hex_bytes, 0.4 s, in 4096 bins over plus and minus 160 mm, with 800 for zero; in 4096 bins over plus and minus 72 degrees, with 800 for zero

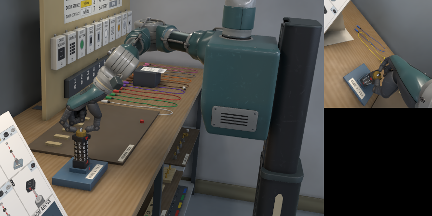R -190 473 1136, 0 100 0, -99 0 -15, 12, tips 15 28 106, 17 65 107, 7 45 63, -10 43 56, -22 41 51. Base. Camera 605, 2 32 95, 100 -6 0

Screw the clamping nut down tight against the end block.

8008027E7800800800D757A76E58757DB8E6867800800800800800800800800800800800800
